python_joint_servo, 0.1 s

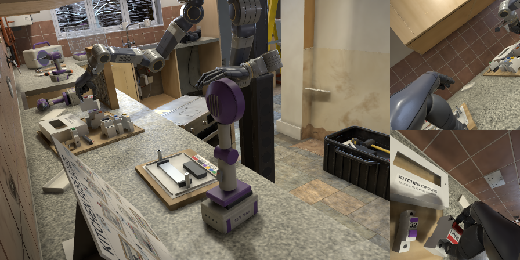R joints 18 50 -39 63 -6 -85 34, 641 -291 1030, -13 -28 -95, 90 -43 0, 23, tips 15 20 124, 14 72 125, 6 44 63, -10 41 57, -22 41 52. L joints 78 -17 3 124 80 -99 -74, 317 309 1094, 62 -17 -77, -74 21 -64, 96, tips 15 12 123, 21 -106 124, 4 -106 125, -13 -107 122, -28 -104 102. Torso joints 731. Base. Camera 883 1255 1402, -42 -83 -37, -87 49 -10
right.servo_j([0.319, 0.873, -0.685, 1.095, -0.109, -1.476, 0.589])
right.gripper.move(0.023)
right.move_thumb(0.015, 0.020, 0.124)
right.move_index(0.014, 0.072, 0.125)
right.move_middle(0.006, 0.044, 0.063)
right.move_ring(-0.010, 0.041, 0.057)
right.move_little(-0.022, 0.041, 0.052)
left.servo_j([1.356, -0.291, 0.049, 2.169, 1.400, -1.729, -1.292])
left.gripper.move(0.096)
left.move_thumb(0.015, 0.012, 0.123)
left.move_index(0.021, -0.106, 0.124)
left.move_middle(0.004, -0.106, 0.125)
left.move_ring(-0.013, -0.107, 0.122)
left.move_little(-0.028, -0.104, 0.102)
torso.move(0.731)
base.move(0.000, 0.000, 0.000)

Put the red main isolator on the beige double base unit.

right.servo_j([0.328, 0.915, -0.663, 1.177, -0.080, -1.565, 0.517])
right.gripper.move(0.009)
right.move_thumb(0.018, 0.051, 0.114)
right.move_index(0.019, 0.041, 0.115)
right.move_middle(0.006, 0.045, 0.062)
right.move_ring(-0.011, 0.042, 0.056)
right.move_little(-0.021, 0.041, 0.051)
